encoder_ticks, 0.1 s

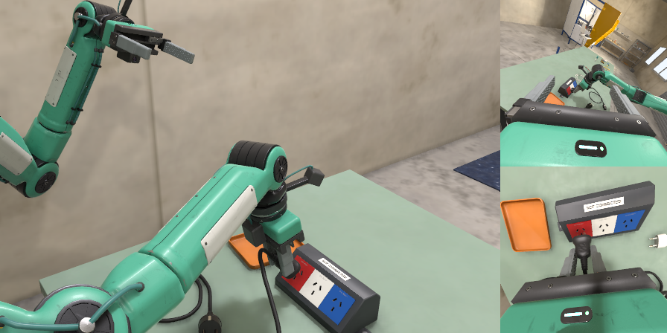R joints 66 -15 -67 57 -133 87 26, 638 229 81, 19 15 -97, 62 -79 0, 27. L joints -2 40 58 128 -78 81 -4, 415 463 376, 81 -57 -17, -51 -81 29, 110. Torso joints 626. Camera 631 -537 656, -5 89 -45, 100 6 0
2794,1876,1286,2699,539,3034,2342,27,2026,2505,2703,3509,1160,2970,2008,110,626

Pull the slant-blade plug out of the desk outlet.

2794,1873,1285,2690,536,3022,2338,0,2026,2505,2703,3509,1160,2970,2008,110,626
